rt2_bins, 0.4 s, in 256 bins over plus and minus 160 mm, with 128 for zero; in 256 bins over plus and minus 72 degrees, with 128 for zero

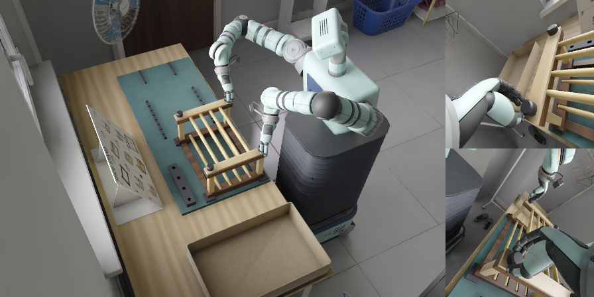R 428 -215 199, 0 -1 -100, 19 98 -1, 25, tips 10 17 105, 20 53 105, 3 55 105. L 426 97 199, 0 1 -100, -55 -83 0, 15, tips 3 -31 101, 17 -58 105, 4 -59 105. Base. Camera 1049 1003 1489, -29 -58 -76, -90 43 1

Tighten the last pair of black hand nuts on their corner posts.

0 128 127 127 128 128 129 136 128 122 127 127 136 128 128 134 128 129 127 128 128 128 128 123 130 130 128 128 128 128 128 128 128 128 128 128
